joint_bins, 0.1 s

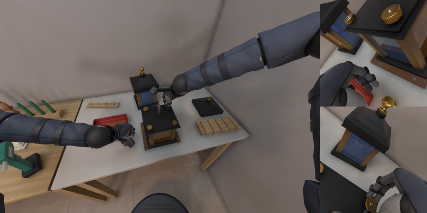R joints 127 14 -138 106 73 -36 88, 560 -40 179, 0 0 -100, 97 23 0, 18, tips 16 30 124, 24 63 125, 6 63 125, -10 43 56, -22 42 51. L joints 97 55 -123 138 31 -62 88, 411 160 77, 0 1 -100, -97 26 0, 40, tips 15 -19 124, 24 -74 125, 6 -74 125, -10 -40 66, -21 -39 60. Torso joints 696. Base. Head 0 45. Camera 132 0 590, 71 0 -70, 0 -100 0

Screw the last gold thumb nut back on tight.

115 125 146 120 132 87 154 9 128 126 128 128 129 128 128 128 128 128 128 128 128 128 128 128 128 128 128 128 128 128 105 128 128 128 128 128 128 128 128 128 128 128 128 128 128 128 128 128 128 128 128 128
